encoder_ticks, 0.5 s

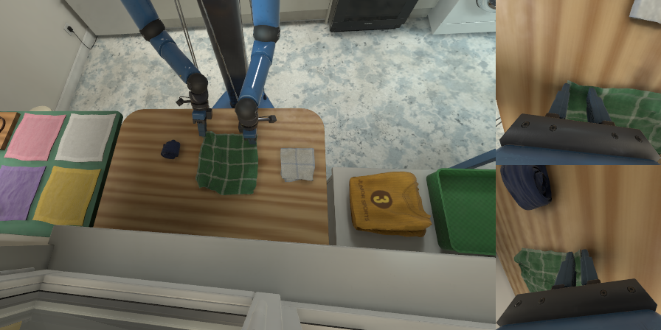R joints -42 -14 103 -25 -74 -46, 382 -64 164, 47 -12 -88, -88 -6 -46, 15. L joints -10 -5 98 0 -93 -80, 400 161 153, 0 0 -100, 100 0 0, 34. Torso joints 718. Base. Camera 812 276 1028, -31 -14 -94, -8 99 -12
1568,1891,3224,1766,1203,1523,15,1937,1991,3165,2046,988,1138,34,718,0,0,2048

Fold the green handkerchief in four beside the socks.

1607,1882,3296,1836,1151,1462,22,1938,2004,3197,2047,943,1137,37,718,0,0,2048
